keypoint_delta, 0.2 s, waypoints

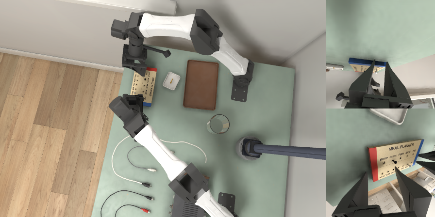R -96 926 351, -19 89 -42, 5 -42 -90, 72. L -137 939 173, -9 78 63, -99 -10 -2, 29. Camera 954, -1 98 18, 100 1 0

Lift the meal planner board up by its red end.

R499500490500500496501498497 L500500500500500500500500500
